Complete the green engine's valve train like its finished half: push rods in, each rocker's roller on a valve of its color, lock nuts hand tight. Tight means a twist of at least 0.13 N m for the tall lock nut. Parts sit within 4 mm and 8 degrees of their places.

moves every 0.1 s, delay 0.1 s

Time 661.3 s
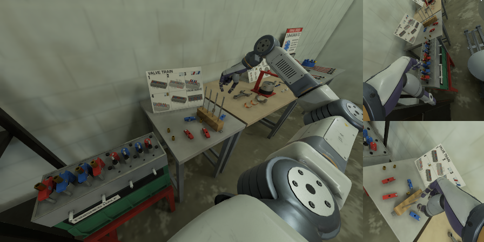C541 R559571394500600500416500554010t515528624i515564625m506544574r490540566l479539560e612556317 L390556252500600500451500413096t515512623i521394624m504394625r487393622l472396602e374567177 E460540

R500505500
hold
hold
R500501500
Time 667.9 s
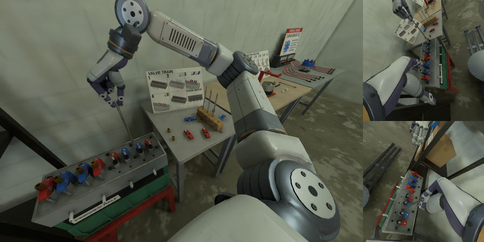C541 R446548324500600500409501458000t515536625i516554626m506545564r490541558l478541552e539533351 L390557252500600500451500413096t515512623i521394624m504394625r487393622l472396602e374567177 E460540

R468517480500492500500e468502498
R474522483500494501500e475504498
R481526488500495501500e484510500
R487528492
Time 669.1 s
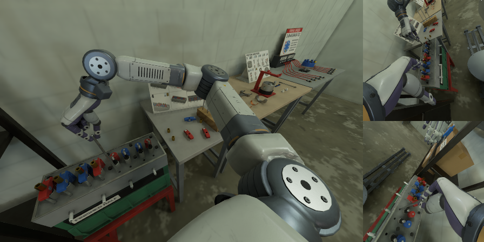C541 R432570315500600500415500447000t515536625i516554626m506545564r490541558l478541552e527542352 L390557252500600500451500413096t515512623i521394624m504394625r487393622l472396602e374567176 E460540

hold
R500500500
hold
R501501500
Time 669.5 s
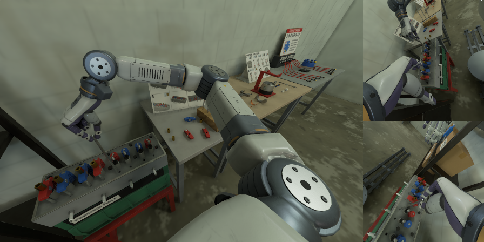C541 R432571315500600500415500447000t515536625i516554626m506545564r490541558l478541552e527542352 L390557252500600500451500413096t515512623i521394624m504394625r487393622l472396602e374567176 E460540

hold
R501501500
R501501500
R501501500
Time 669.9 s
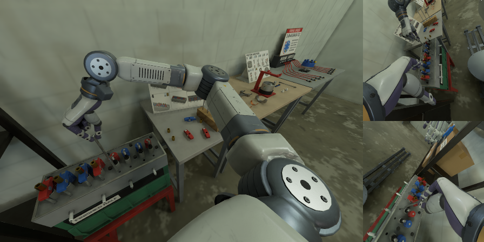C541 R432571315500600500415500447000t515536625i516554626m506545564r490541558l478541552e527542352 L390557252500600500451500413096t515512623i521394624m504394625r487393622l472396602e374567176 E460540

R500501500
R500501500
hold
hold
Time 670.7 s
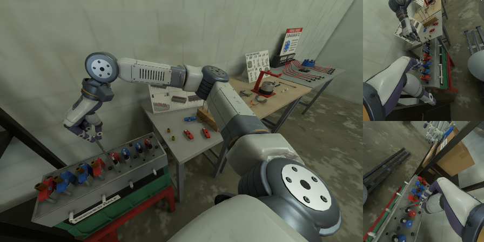C541 R432572315500600500415500447000t515536625i516554626m506545564r490541558l478541552e528543352 L390557252500600500451500413096t515512623i521394624m504394625r487393622l472396602e374567176 E460540

R500502500
R500502500
hold
hold
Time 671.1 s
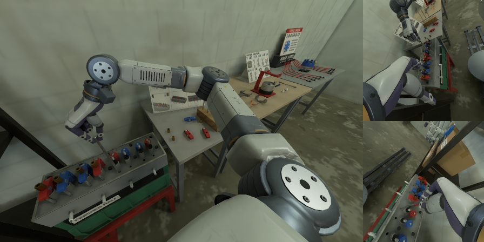C541 R432573315500600500415500447000t515536625i516554626m506545564r490541558l478541552e528543352 L390557252500600500451500413096t515512623i521394624m504394625r487393622l472396602e374567176 E460540

R500500500
hold
hold
R501509501e503502501
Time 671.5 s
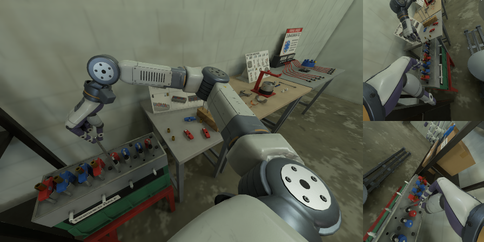C541 R432573315500600500415500447000t515536625i516554626m506545564r490541558l478541552e528543352 L390557252500600500451500413096t515512623i521394624m504394625r487393622l472396602e374567176 E460540

R501519502501500500500e504504501
R501528501504500502500
R501533500508500505500
R502538499511500507500
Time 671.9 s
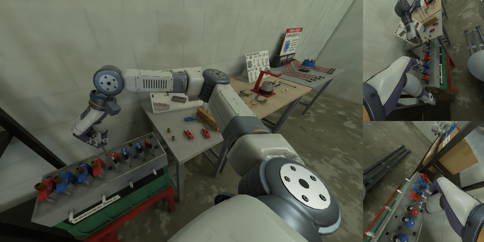C541 R433586316495600508415500447000t515536625i516554626m506545564r490541558l478541552e530547353 L390556252500600500451500413096t515512623i521394624m504394625r487393622l472396602e374567176 E460540

R502543498513500508500
R502544497513500509500
R502544497514500509500
R502542497513500508500e503517500 Le500500501
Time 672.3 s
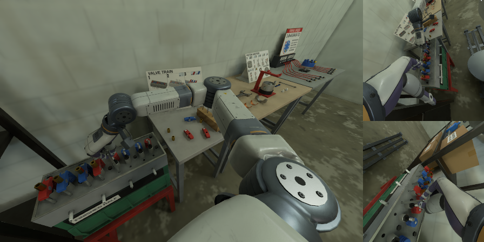C541 R433602316485596525415500447000t515536625i516554626m506545564r490541558l478541552e534554354 L390556252500600500451500413096t515512623i521394624m504394625r487393622l472396602e374567177 E460540

R501538497511500507500
R501528498508500505500
R501519499
R500513500
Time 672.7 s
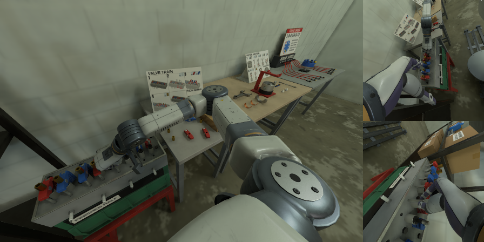C541 R433615315478591536415500447000t515536625i516554626m506545564r490541558l478541552e534561353 L390557252500600500451500413096t515512623i521394624m504394625r487393622l472396602e374567177 E460540

R500510500
R500506500
R500503500
R500502501
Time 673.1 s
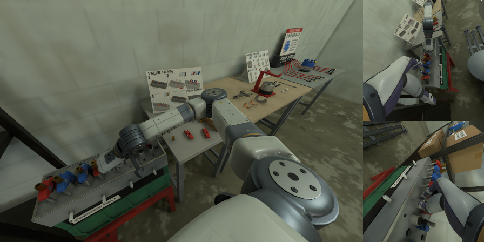C541 R433618315478591536415500447000t515536625i516554626m506545564r490541558l478541552e534563353 L390557252500600500451500413096t515512623i521394624m504394625r487393622l472396602e374567177 E460540

hold
hold
R500500500
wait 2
Rt500505499i501496499
R500500500501499500500t501500500i500499500
Rt500498500i500502500
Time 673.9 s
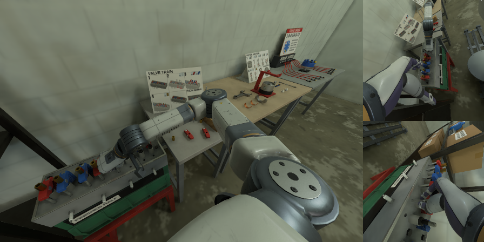C541 R433618315478591536415501447000t515535625i516555626m506545564r490541558l478541552e534563353 L390557252500600500451500413096t515512623i521394624m504394625r487393622l472396602e374567177 E460540

R500499499t500496500i499504500
R500491499t500492499i499511499m500499502r500500502l500500502
R500480500i498514498m500499505l501498503
R501467501499501501500t500499500i499511499m500499504r500499506l501498503
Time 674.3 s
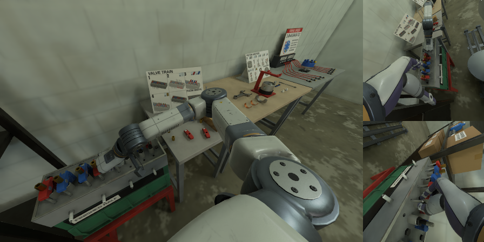C541 R433614315478591536415501447010t515528624i515562626m506544567r490541559l478541554e534561353 L390557252500600500451500413096t515512623i521394624m504394625r487393622l472396602e374567177 E460540

R504458503498502500500t500501500i499504500m500500502l500499502e507474502
R515456512496504499500i500499500m500500502r500500504l500500502e521471501
R526458522493506498500m500500502r500500502l500500502
R535464528490508498500m500500502r500500502
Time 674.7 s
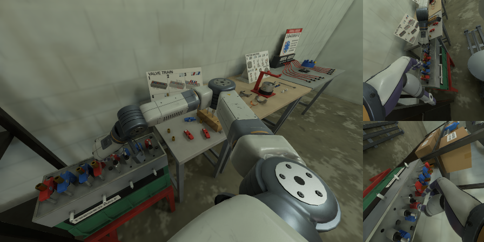C541 R441595321481593531412498453010t515529624i515566625m506543570r490540565l478539557e543551354 L390557252500600500451500413096t515512623i521394624m504394625r487393622l472396602e375568176 E460540

R539467531489510498500i500499500m500500502l500500502
R540469532489510497500m500500502
R539469532489510496500m500500502
R538470531490510495500m500500502l501500501
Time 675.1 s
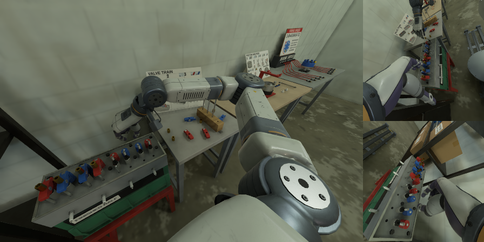C541 R456584333488597519406495465010t515529624i515565625m506543572r490540566l478539559e563548351 L390557252500600500451500413096t515512623i521394624m504394625r487393622l472396602e374567176 E460540

R538470532490510495500m500500502
R540472533491510496500
R541474534492511496500e530495487
R542478534493511496500m500501501
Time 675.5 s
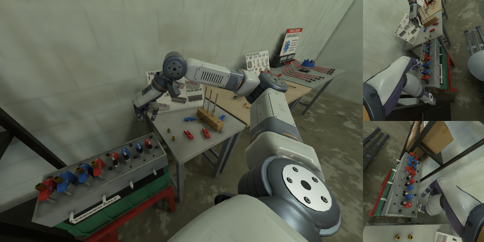C541 R473572346495600507402497480010t515529624i515565625m507543574r490540566l479539559e577546346 L390557252500600500451500413096t515512623i521394624m504394625r487393622l472396602e374567176 E460540

R543482534494512496500
R545487534496512497500
R546491535497512498500
R547495535498512499500
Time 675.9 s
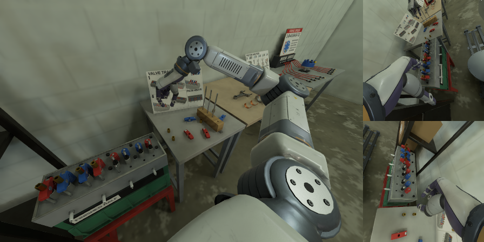C541 R492565360499600501400499498010t515529624i515565625m507544575r490540566l479539559e589548340 L390557252500600500451500413096t515512623i521394624m504394625r487393622l472396602e374567176 E460540

R547498535499512499500
R546500535500512499500
R546500535500512499500
R546500535501512499500
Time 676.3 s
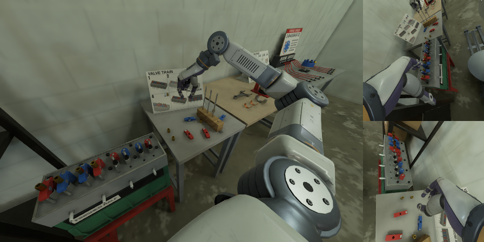C541 R515565377500600499402500518010t515529624i515565625m507544575r490540566l479539559e598550333 L390557252500600500451500413096t515512623i521394624m504394625r487393622l472396602e374567176 E460540

R547500535501512499500
R547500535500512500500
R546500534500512500500
R547500535500512499500
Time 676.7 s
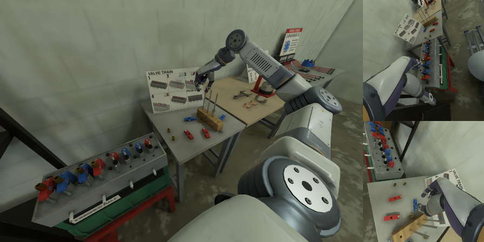C541 R532565390499600500406500533010t515529624i515565625m507544575r490540566l479539559e602552329 L390557252500600500451500413096t515512623i521394624m504394625r487393622l472396602e374567176 E460540

R545501534501511499500
R540505530501510500500
R532510524500509500500
R520516515
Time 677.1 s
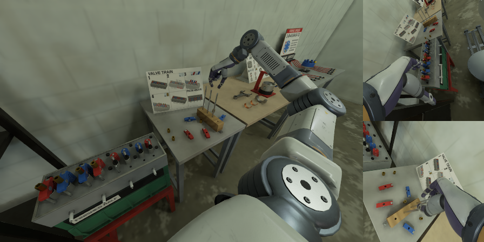C541 R550568404499600499412500548010t515529624i515565625m507544575r490540566l479539559e603552328 L390557252500600500451500413096t515512623i521394624m504394625r487393622l472396602e374567176 E460540

R509519507501502499500
R503514502501501499500
R500506500
hold
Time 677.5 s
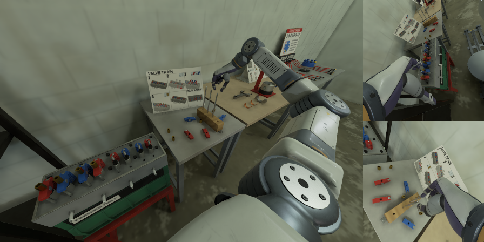C541 R552572405500600500413500549010t515529624i515565625m507544575r490540566l479539559e605553326 L390557252500600500451500413096t515512623i521394624m504394625r487393622l472396602e374567176 E460540

R500501500
hold
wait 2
R500508500
R499516501
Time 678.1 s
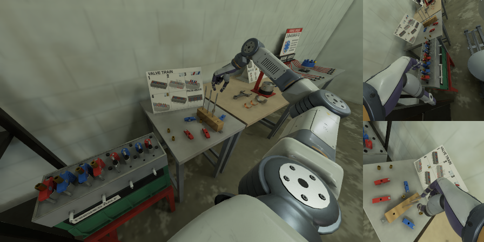C541 R552573405500600500413500548010t515529624i515565625m507544575r490540566l479539559e605553326 L390557252500600500451500413096t515512623i521394624m504394625r487393622l472396602e374567177 E460540

R500518501
R500515500
R500509500
hold
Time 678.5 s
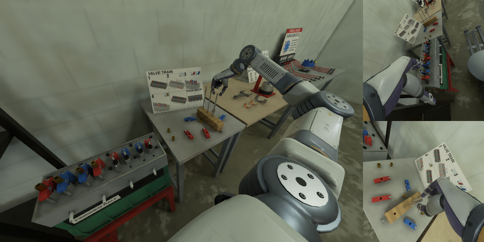C541 R552580405500600500413500548010t515529624i515565625m507544575r490540566l479539559e606553325 L390557252500600500451500413096t515512623i521394624m504394625r487393622l472396602e374567176 E460540

hold
Rt500505500i500496500
hold
Rt500505500i500495500
Rt500504500i501495500
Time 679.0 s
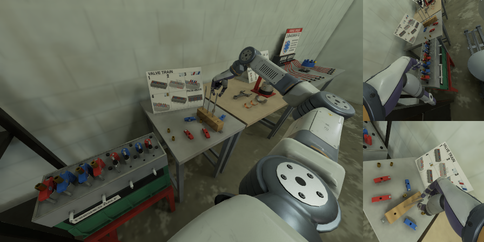C541 R552580405500600500413500549005t515533624i515562625m507544575r490540566l479539559e606553325 L390557252500600500451500413096t515512623i521394624m504394625r487393622l472396602e374567176 E460540

Rt500504500i501495500
Rt500504500i501495500
Rt500504500i500495500
Rt500502499i500497499
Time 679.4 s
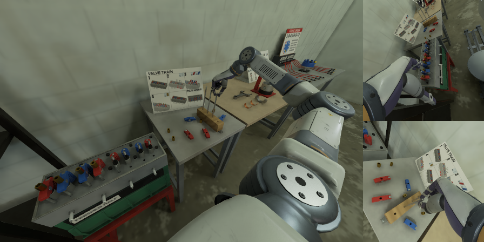C541 R552580405500600500413500548000t515537625i516557626m507544575r490540566l479539559e606553325 L390557252500600500451500413096t515512623i521394624m504394625r487393622l472396602e374567177 E460540

Rt501506497i501494497m500500497r500500498l500500499
R500501500t501507497i501494497r500500497l500500497
Rt501508498i501493498m500500497
Rm500500497r500500497l501500498
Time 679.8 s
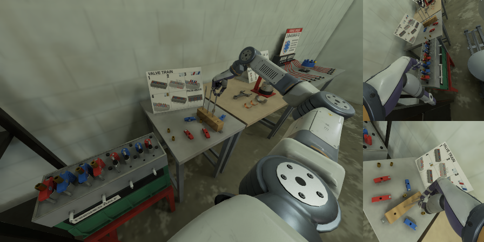C541 R552580405500600500413500548000t515537624i516556625m507544572r490540563l479539557e606553325 L390557252500600500451500413096t515512623i521394624m504394625r487393622l472396602e374567176 E460540

Rm500500497r500500497l501501498
Rm500500497l501501498
Rm500500497r500500497l500500498
Rm500500497r500501497l500500498
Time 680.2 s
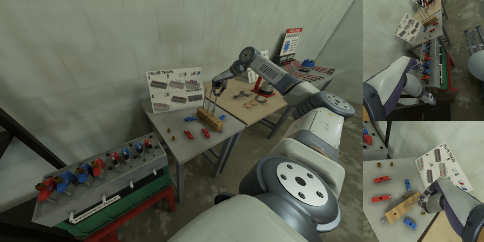C541 R552580405500600500413500548000t515537624i516556626m507544568r490540560l479540554e606553325 L390557252500600500451500413096t515512623i521394624m504394625r487393622l472396602e374567177 E460540

R500500500
R500499500m500500497l500501499
R500496501
R501492501r500501499
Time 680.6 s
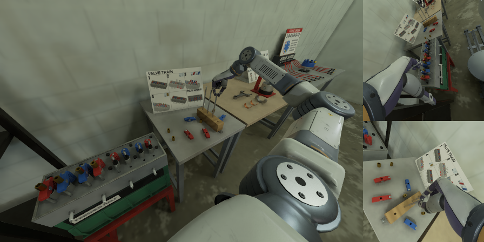C541 R552580405500600500413500548000t515537624i516556626m507544565r490541558l478541553e606553325 L390557252500600500451500413096t515512623i521394624m504394625r487393622l472396602e374567176 E460540

R501486501
R501480501
R500472501
R500466501
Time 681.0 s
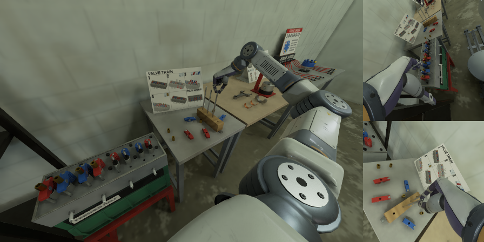C541 R552573406500600500413500548000t515537624i516556626m507544564r490542557l478541552e604552327 L390557252500600500451500413096t515512623i521394624m504394625r487393622l472396602e374567176 E460540

R498460500
R496458497500499500500
R492458494500497500500
R487462490500496500500
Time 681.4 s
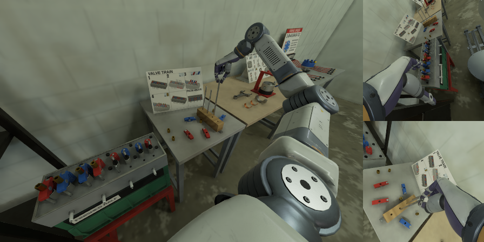C541 R551556405500600500412500548000t515538624i516556626m507544564r490542557l478541552e598550333 L390557252500600500451500413096t515512623i521394624m504394625r487393622l472396602e374567176 E460540

R480469485500495500500
R473476480500493500500
R467485475499491499500
R462492471499489499500e495496503
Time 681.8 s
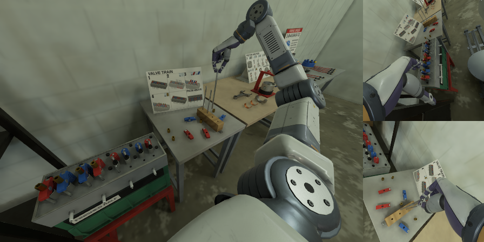C541 R542544398500600501408500540000t515538624i516556626m507544564r490542557l478541552e593547336 L390557252500600500451500413096t515512623i521394624m504394625r487393622l472396602e374567177 E460540

R459497469500489500500e497497502
R456500467500488501500e496499503
R455502466499487501500e493500505
R455502466499487500500e491498506
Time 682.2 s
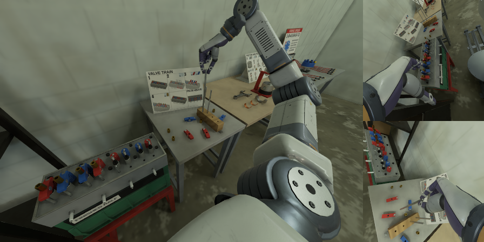C541 R521543382500600500402500521000t515537624i516556626m507544564r490542557l478541552e591547338 L390557252500600500451500413096t515512623i521394624m504394625r487393622l472396602e374568176 E460540

R455503466500488500500
R454503466500488501500
R454503465499487501500
R454502466499487500500
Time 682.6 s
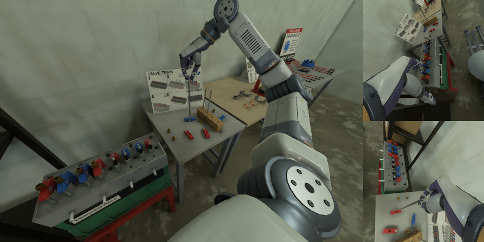C541 R502545368500600500400500502000t515538624i516556626m507544564r490542557l478541552e584546342 L390557252500600500451500413096t515512623i521394624m504394625r487393622l472396602e374568176 E460540

R455502466500488500500
R454503466500488500500e473494512
R455503465500487501500e471492511
R455502465499487501500
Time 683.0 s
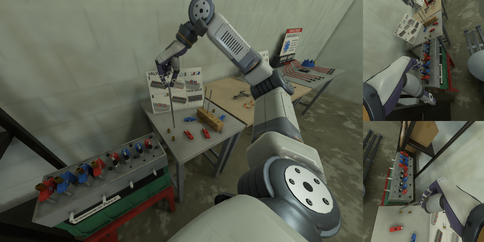C541 R485545355501600501401501486000t515538624i516556626m507544564r490542557l478541552e572543348 L390557252500600500451500413096t515512623i521394624m504394625r487393622l472396602e374568176 E460540

R455502466499488500500
R455502467500488500500
R455504467500488501500
R457505467500488501500e460495505
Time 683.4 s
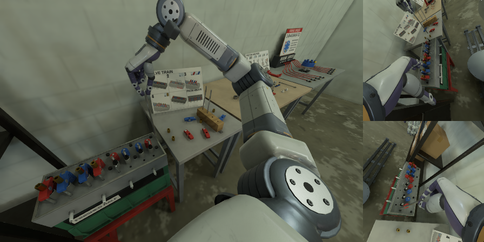C541 R466546340501600500405501468000t515538624i516556626m507544564r490542557l478541552e555540352 L390557252500600500451500413096t515512623i521394624m504394625r487393622l472396602e374567176 E460540

R460508469500489500500e462495503
R464512472500490500500e465500502
R470518477500492501500e472504501
R475522482500493501500
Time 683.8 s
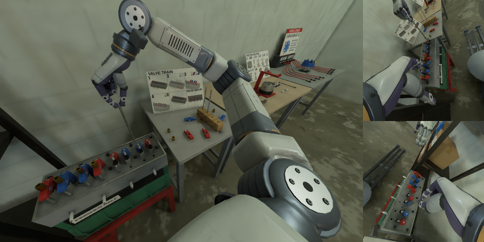C541 R450551327501600500411501454000t515538624i516556626m507544564r490542557l478541552e540540353 L390557252500600500451500413096t515512623i521394624m504394625r487393622l472396602e374568177 E460540

R482526487499495501500
R488528491499497500500
R494528494500498500500
R497525497
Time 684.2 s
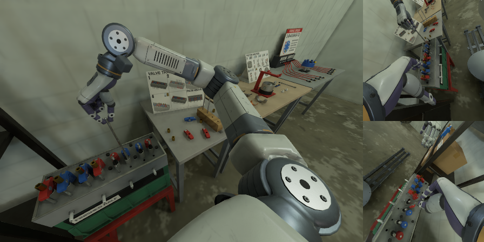C541 R442562322501600500415500448000t515538624i516556626m507544564r490542557l478541552e535545353 L390557252500600500451500413096t515512623i521394624m504394625r487393622l472396602e374567176 E460540

R499520499
R500514500
R500509500
R500505500t499507498i501492497
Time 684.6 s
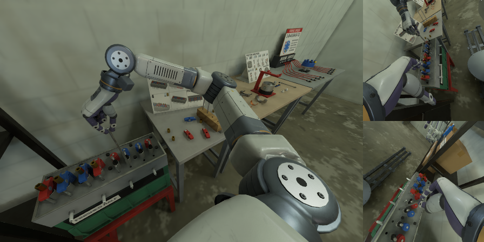C541 R442570321500600500415500447000t515538624i516556626m507544564r490542557l478541552e536549353 L390557252500600500451500413096t515512623i521394624m504394625r487393622l472396602e374567176 E460540

hold
hold
hold
R500500500
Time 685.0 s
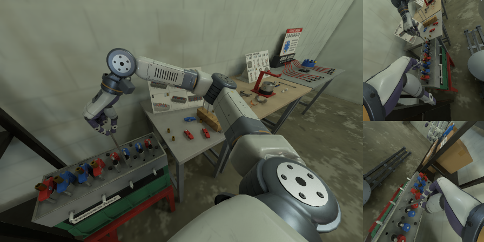C541 R442571322500600500415500447000t514537624i516555625m507544564r490542557l478541552e536549354 L390557252500600500451500413096t515512623i521394624m504394625r487393622l472396602e374567176 E460540

hold
Rt502508498i501493498
R500501499
hold
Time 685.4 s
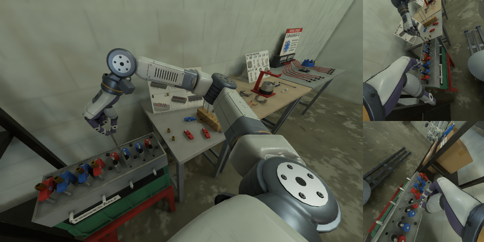C541 R442571321500600500415500447000t515537625i516556626m507544564r490542557l478541552e536549354 L390557252500600500451500413096t515512623i521394624m504394625r487393622l472396602e374567176 E460540

R501501499
hold
hold
R500501499
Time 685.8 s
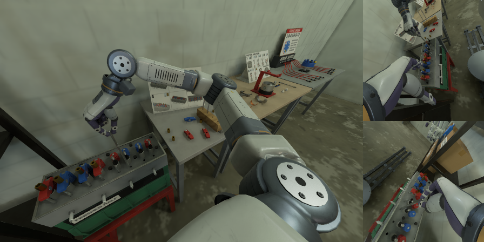C541 R442571321500600500415500447000t515538625i516556626m507544564r490542557l478541552e536549354 L390557252500600500451500413096t515512623i521394624m504394625r487393622l472396602e374567176 E460540

hold
hold
hold
R500501500
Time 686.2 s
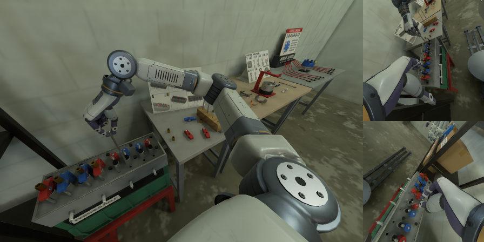C541 R442572321500600500415500447000t515538625i516556626m507544564r490542557l478541552e536550354 L390557252500600500451500413096t515512623i521394624m504394625r487393622l472396602e374567176 E460540

R500503500
R501503500
R501503500
R500502500
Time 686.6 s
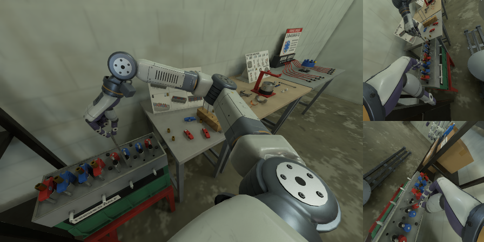C541 R442572321500600500415500447000t515538625i516556626m507544564r490542557l478541552e537550354 L390557252500600500451500413096t515512623i521394624m504394625r487393622l472396602e374567176 E460540

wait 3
R500502500
hold
hold
R500500501
R500498501
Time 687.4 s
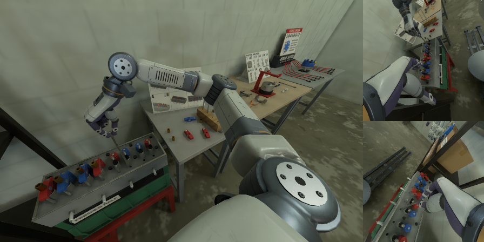C541 R442573321500600500415500447000t515538625i516556626m507544564r490542557l478541552e536550354 L390557252500600500451500413096t515512623i521394624m504394625r487393622l472396602e374567177 E460540

R500498500
hold
R500498500
R500498500
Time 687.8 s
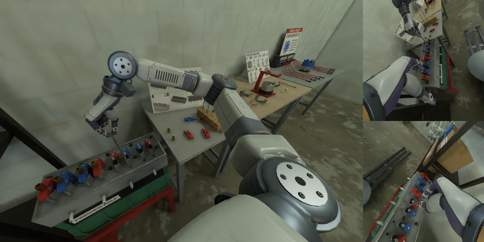C541 R442572321500600500415500447000t515538625i516556626m507544564r490542557l478541552e536550354 L390557252500600500451500413096t515512623i521394624m504394625r487393622l472396602e374567176 E460540

Re502496500
R500499500
hold
hold
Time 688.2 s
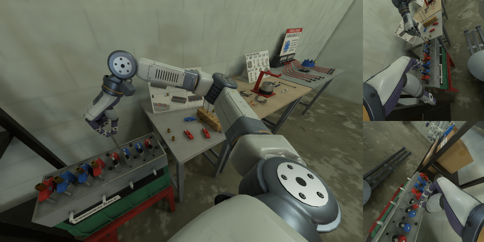C541 R442572321500600500415500447000t515537625i516556626m507544564r490542557l478541552e537549354 L390557252500600500451500413096t515512623i521394624m504394625r487393622l472396602e374567176 E460540

hold
R500502500
R500503500
R500503500
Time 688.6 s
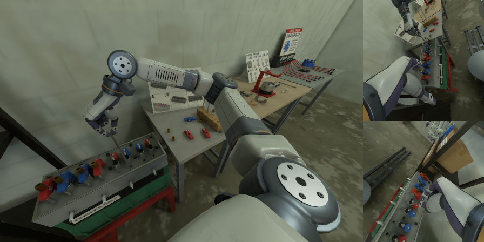C541 R442572321500600500415500447000t515537625i516556626m507544564r490542557l478541552e537549354 L390557252500600500451500413096t515512623i521394624m504394625r487393622l472396602e374567176 E460540

R500503500
hold
hold
R500500500
